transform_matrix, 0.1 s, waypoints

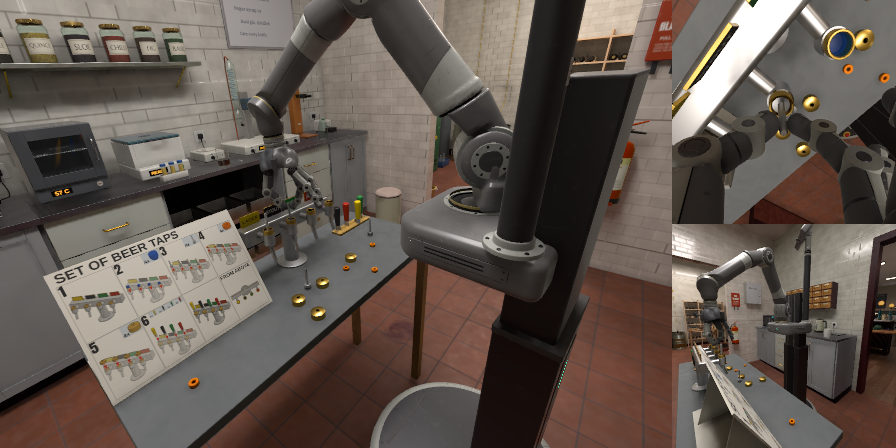R 577 141 1052, -6 -6 -100, -71 -70 9, 6, tips 0 -16 176, 30 94 176, 0 13 179, -30 96 176. Base. Camera -190 668 1392, 66 -62 -42, -70 -71 -6
matrix: 0.698 -0.714 -0.061 0.577 -0.716 -0.695 -0.059 0.141 0.000 0.085 -0.996 1.052; gripper: 0.006; thumb: 0.000 -0.016 0.176; index: 0.030 0.094 0.176; middle: 0.000 0.013 0.179; ring: -0.030 0.096 0.176
base: 0.000 0.000 0.000

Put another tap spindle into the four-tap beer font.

matrix: 0.703 -0.709 -0.057 0.576 -0.711 -0.701 -0.057 0.140 0.001 0.081 -0.997 1.048; gripper: 0.014; thumb: 0.000 -0.021 0.176; index: 0.030 0.099 0.174; middle: 0.000 0.018 0.178; ring: -0.030 0.100 0.174
base: 0.000 0.000 0.001
